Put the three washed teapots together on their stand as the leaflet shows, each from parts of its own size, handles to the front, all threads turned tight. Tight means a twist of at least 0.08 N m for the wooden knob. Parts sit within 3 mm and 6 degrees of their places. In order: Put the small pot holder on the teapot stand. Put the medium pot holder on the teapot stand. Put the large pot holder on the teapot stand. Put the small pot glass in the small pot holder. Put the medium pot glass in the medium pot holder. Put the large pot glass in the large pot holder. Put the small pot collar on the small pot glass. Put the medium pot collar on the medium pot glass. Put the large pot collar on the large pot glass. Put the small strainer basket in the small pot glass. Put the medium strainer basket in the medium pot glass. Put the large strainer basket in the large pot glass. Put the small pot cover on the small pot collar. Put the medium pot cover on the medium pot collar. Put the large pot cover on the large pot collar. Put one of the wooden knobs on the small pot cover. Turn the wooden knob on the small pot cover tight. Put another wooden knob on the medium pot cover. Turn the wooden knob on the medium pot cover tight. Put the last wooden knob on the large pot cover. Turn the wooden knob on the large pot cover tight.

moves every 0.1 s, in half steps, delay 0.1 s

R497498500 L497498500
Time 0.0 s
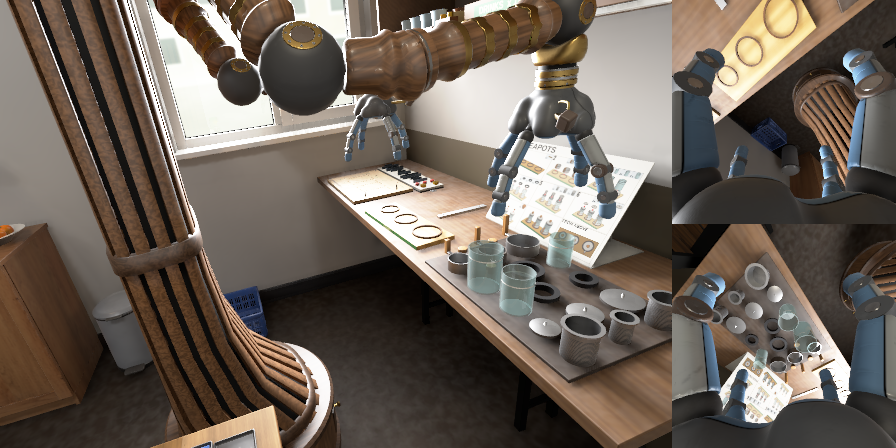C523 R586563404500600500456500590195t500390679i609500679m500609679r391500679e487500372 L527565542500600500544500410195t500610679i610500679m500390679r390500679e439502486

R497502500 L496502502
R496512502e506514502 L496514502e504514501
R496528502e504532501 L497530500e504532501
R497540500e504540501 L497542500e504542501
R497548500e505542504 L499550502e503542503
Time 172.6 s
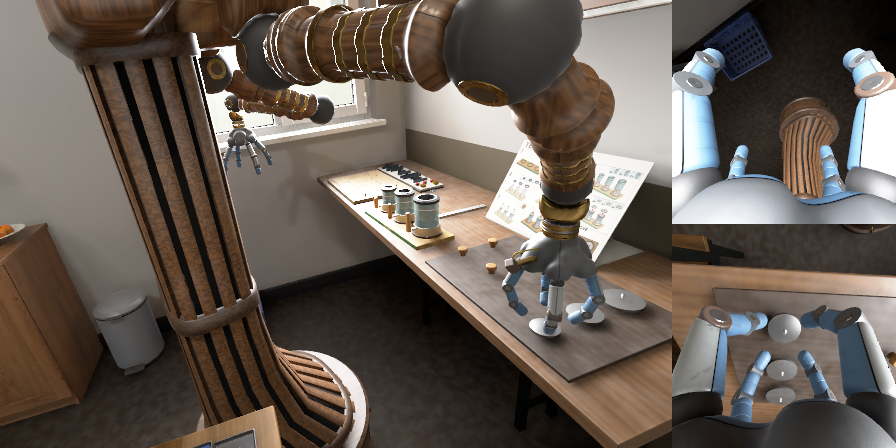C523 R594629401500600500542500591072t500454679i545500679m500546679r454500679e536500337 L389591649500600500581500559195t500610679i610500679m500390679r390500679e480534604

hold
R497514500
R497528500
R497528500
R497524500
R497518500
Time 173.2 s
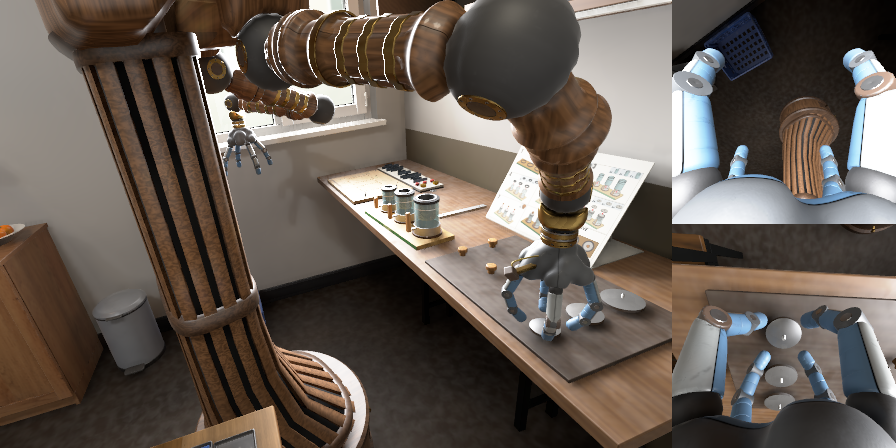C523 R594633401499600500541500591072t500454679i545500679m500546679r454500679e536504338 L389591649500600500581500559195t500610679i610500679m500390679r390500679e480534604

R497510500t500503500i498500500m500497500r503500500
R497506500t500508500i492500500m500491500r509500500
R497504500t500512500i488500500m500488500r513500500
Rt500508500i492500500m500492500r508500500
Rt500504499i495500498m500494498r506500498
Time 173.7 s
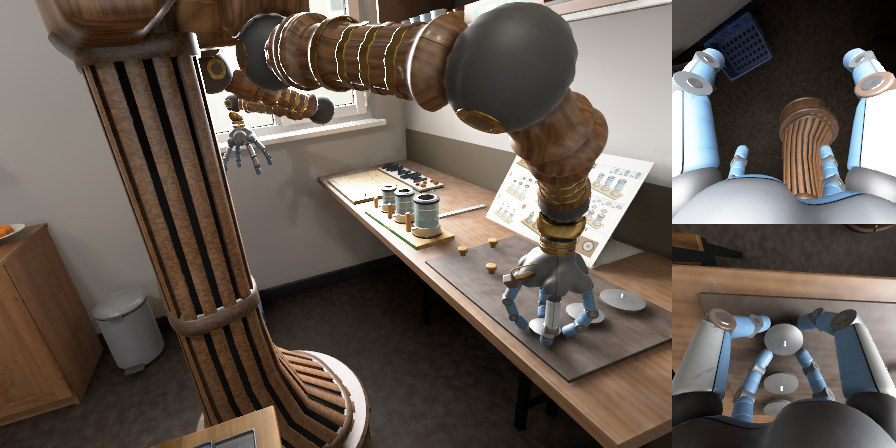C523 R594637401500600500541500591057t500462679i539500679m500539679r462500679e537506338 L389591649500600500581500559195t500610679i610500679m500390679r390500679e480534604

Rt500505497i492500496m500490496r509500496
Rt500508496i489500495m500487494r512500494
Rm500488495r511500495
Rt500507497
R497494503m499489496
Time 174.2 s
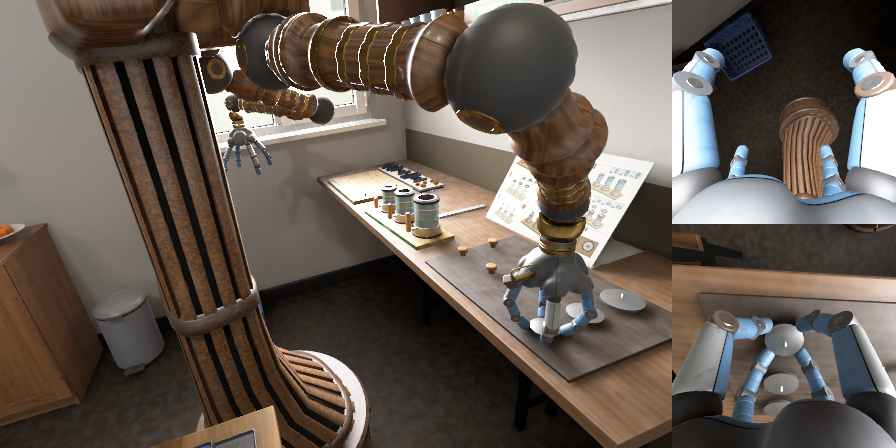C523 R594637401500600500542500591052t500464678i537500678m501536679r464500678e537506338 L389591649500600500581500559195t500610679i610500679m500390679r390500679e480534604

R490472512
R480450527
R462448552e513468506
R448456576
R441464587
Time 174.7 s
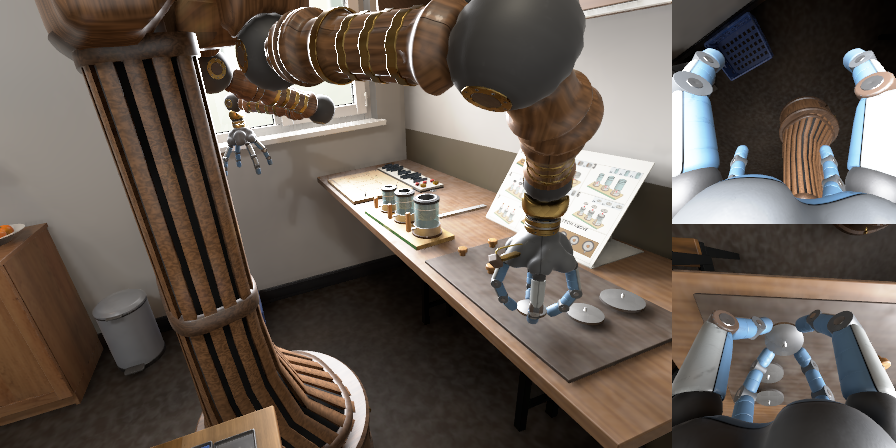C523 R588628410500600500542500591052t500464678i536500678m500536679r464500678e537501338 L389591649500600500581500559195t500610679i610500679m500390679r390500679e480534604

R439472587
R437476588500498500500e537510533
R437480588e542510537
R439480590
R440480591
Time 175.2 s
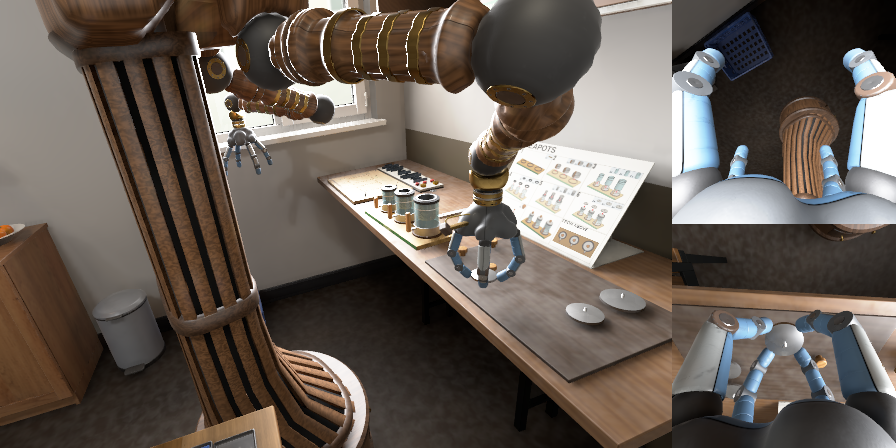C523 R572621435501600500541500591052t500464678i536500678m500536679r464500678e545502344 L389591649500600500581500559195t500610679i610500679m500390679r390500679e480534604

R443480591
R446482593
R449482596e558528577
R451480597
R454480597
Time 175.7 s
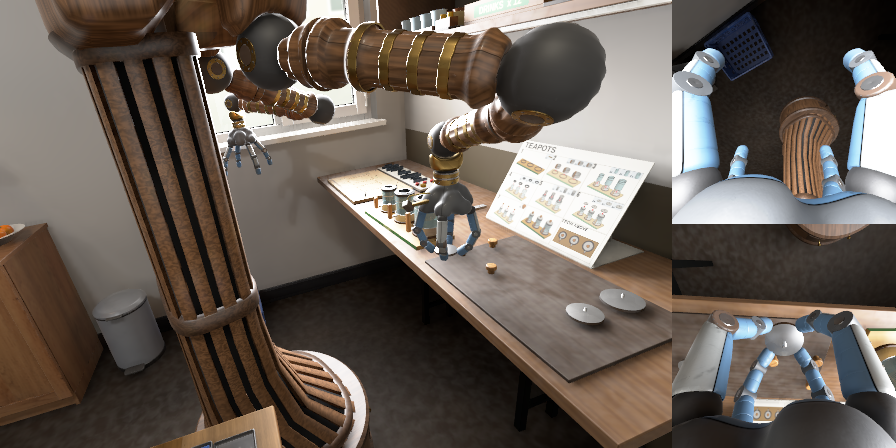C523 R557616461501600500541500591052t500464678i536500678m500536679r464500678e558510360 L389592649500600500581500559195t500610679i610500679m500390679r390500679e480534604

R458480598
R460480599
R464482600e543524614
R470482602500500500500e539520616
R473480602e532516615
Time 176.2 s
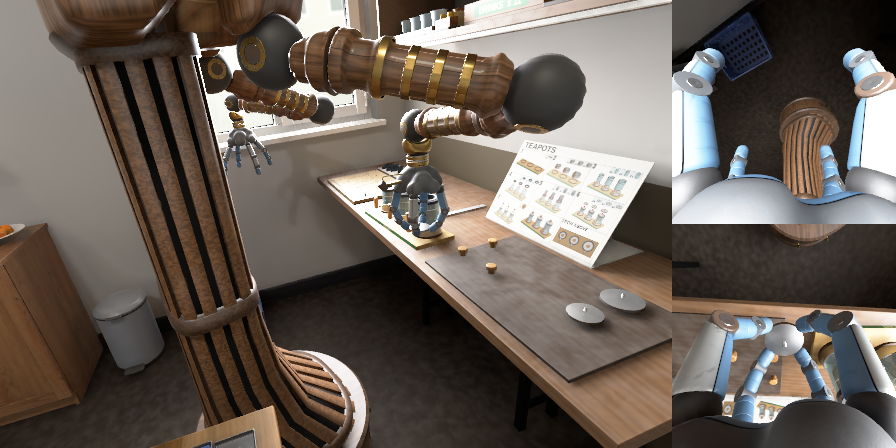C523 R546611489500600499541501591052t500464678i536500678m500536679r464500678e572519388 L389592650500600500581500559195t500610679i610500679m500390679r390500679e480534604

R473480602e525514611
R477480603e518512611
R480482603e512510611
R484482604e506506609
R487482604e500502607
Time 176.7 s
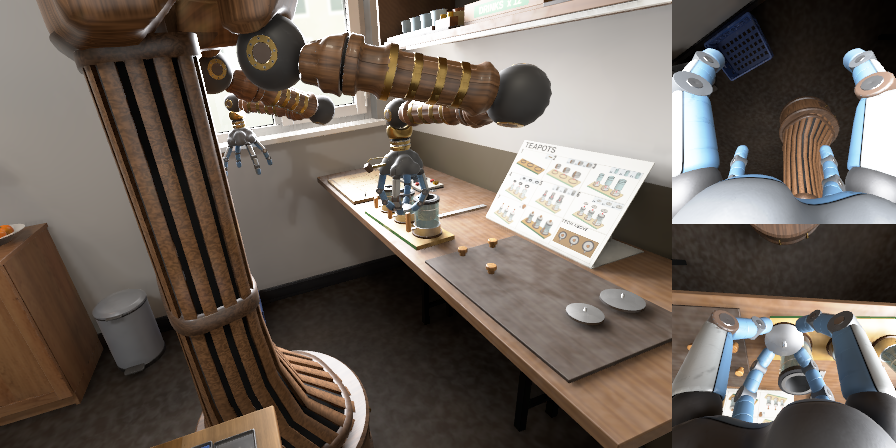C523 R540606518500600499541501591052t500464678i536500678m500536679r464500678e578522420 L388592650500600500581500559195t500610679i610500679m500390679r390500679e480534604

R490480603e495496603
R494480604r510499496e491494602
R497482604e487494598
R498482602e481492598
R500482604e478490593
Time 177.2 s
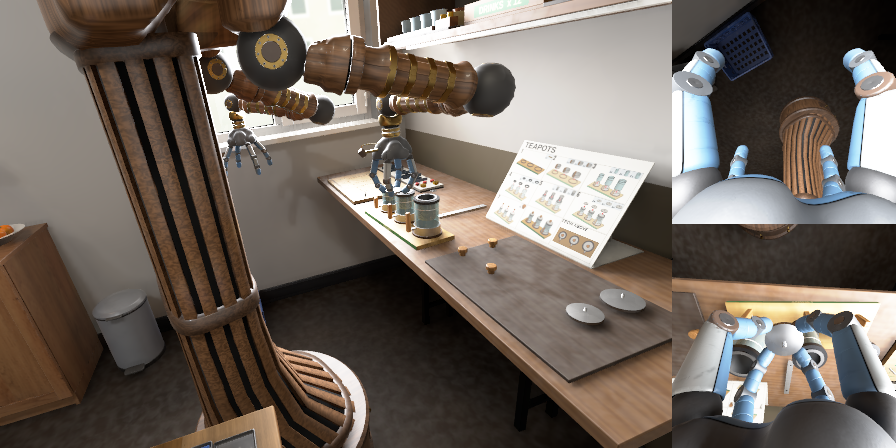C523 R538601549500600498541502591052t500464678i536500678m500536679r464500678e577521450 L388592650500600500581500559195t500610679i610500679m500390679r390500679e480534604

R504484605e472490594
R504486605e466490594
R504492605e462490590
R504500602e456494588
R503516593e451502584
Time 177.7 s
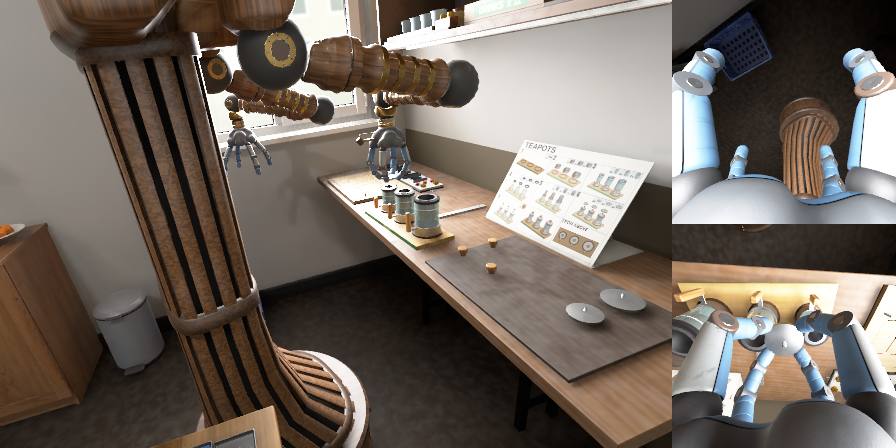C523 R539598579499600498541502591052t500464678i536500678m500536679r464500678e568518477 L388592650500600500581500559195t500610679i610500679m500390679r390500679e480534604

R505532579e451512571
R505538548e464518543
R504534517e482518516
R504524498e493514502
R502514494
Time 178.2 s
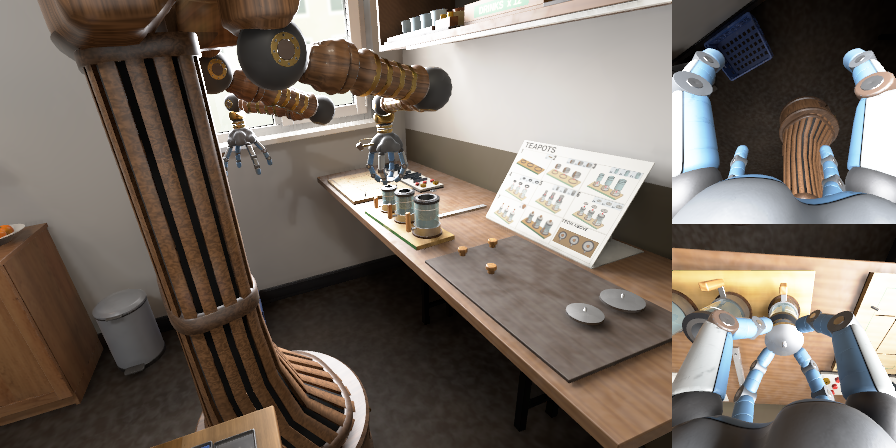C523 R539607594500600498541502591052t500464678i536500678m500536679r464500678e557520493 L388592650500600500581500559195t500610679i610500679m500390679r390500679e480534604

R501506496
R500502497
hold
hold
R500498497
hold
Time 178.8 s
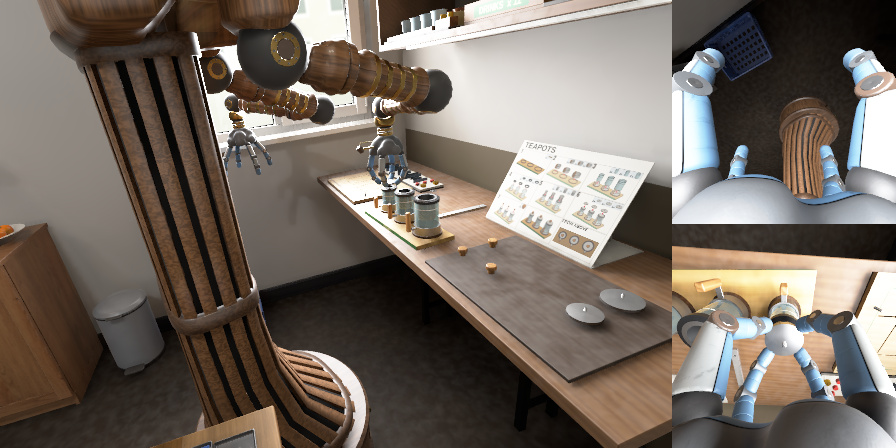C523 R540608594500600499541500591052t500464678i536500678m500536679r464500678e557521492 L388592650500600500581500559195t500610679i610500679m500390679r390500679e480534604

hold
hold
R499498494
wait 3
R501500496
R501504496t500508497m501489496r510500497
